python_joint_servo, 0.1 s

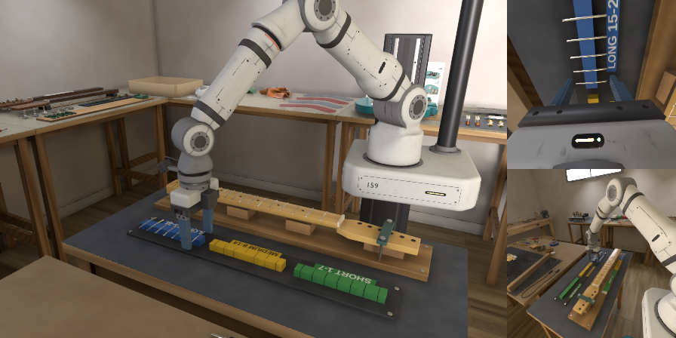R joints 39 49 88 0 43 -121, 527 -386 28, 0 -1 -100, -99 14 0, 69. Torso joints 542. Base. Camera 1168 -18 456, -88 -32 -35, -35 94 0
arm.servo_j([0.689, 0.852, 1.543, -0.006, 0.743, -2.116])
arm.gripper.move(0.069)
torso.move(0.542)
base.move(0.000, 0.000, 0.000)

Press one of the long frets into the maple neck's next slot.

arm.servo_j([0.689, 0.851, 1.545, -0.006, 0.741, -2.116])
